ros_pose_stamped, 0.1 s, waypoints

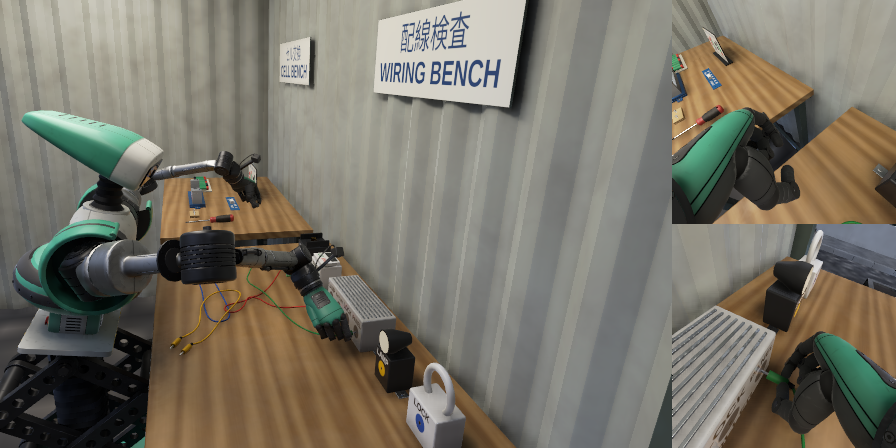R 602 -277 30, 40 2 -92, 8 -100 1, 1, tips 17 35 106, 18 55 109, 7 45 63, -10 43 56, -22 42 51. L 512 406 173, 40 -15 -90, -34 -94 0, 15, tips 17 -26 107, 17 -68 108, 6 -44 74, -10 -40 66, -21 -39 59. Base. Camera 242 -1192 625, 32 90 -30, 95 -32 5
right_pose: {position: {x: 0.6019, y: -0.2774, z: 0.0295}, orientation: {x: -0.978, y: -0.043, z: -0.204, w: 0.002}}
right_gripper: {position: 0.0005}
right_thumb: {thumb_x: 0.0173, thumb_y: 0.0346, thumb_z: 0.1065}
right_index: {index_x: 0.0184, index_y: 0.0553, index_z: 0.1088}
right_middle: {middle_x: 0.0067, middle_y: 0.0449, middle_z: 0.0628}
right_ring: {ring_x: -0.0101, ring_y: 0.0430, ring_z: 0.0561}
right_little: {little_x: -0.0222, little_y: 0.0419, little_z: 0.0509}
left_pose: {position: {x: 0.5120, y: 0.4061, z: 0.1727}, orientation: {x: 0.961, y: -0.167, z: 0.216, w: 0.038}}
left_gripper: {position: 0.0149}
left_thumb: {thumb_x: 0.0170, thumb_y: -0.0258, thumb_z: 0.1067}
left_index: {index_x: 0.0172, index_y: -0.0679, index_z: 0.1077}
left_middle: {middle_x: 0.0061, middle_y: -0.0436, middle_z: 0.0737}
left_ring: {ring_x: -0.0095, ring_y: -0.0403, ring_z: 0.0660}
left_little: {little_x: -0.0214, little_y: -0.0392, little_z: 0.0592}
base: {forward: 0.0000, left: 0.0000, turn_left: 0.000}

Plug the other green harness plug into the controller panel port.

right_pose: {position: {x: 0.6050, y: -0.2785, z: 0.0294}, orientation: {x: -0.978, y: -0.037, z: -0.203, w: 0.004}}
right_gripper: {position: 0.0002}
right_thumb: {thumb_x: 0.0214, thumb_y: 0.0595, thumb_z: 0.0895}
right_index: {index_x: 0.0244, index_y: 0.0323, index_z: 0.0898}
right_middle: {middle_x: 0.0067, middle_y: 0.0444, middle_z: 0.0630}
right_ring: {ring_x: -0.0100, ring_y: 0.0425, ring_z: 0.0559}
right_little: {little_x: -0.0211, little_y: 0.0402, little_z: 0.0516}
left_pose: {position: {x: 0.5125, y: 0.4058, z: 0.1721}, orientation: {x: 0.962, y: -0.163, z: 0.214, w: 0.037}}
left_gripper: {position: 0.0153}
left_thumb: {thumb_x: 0.0170, thumb_y: -0.0257, thumb_z: 0.1067}
left_index: {index_x: 0.0173, index_y: -0.0675, index_z: 0.1079}
left_middle: {middle_x: 0.0062, middle_y: -0.0437, middle_z: 0.0733}
left_ring: {ring_x: -0.0096, ring_y: -0.0395, ring_z: 0.0655}
left_little: {little_x: -0.0214, little_y: -0.0390, little_z: 0.0592}
base: {forward: 0.0000, left: -0.0004, turn_left: 0.000}
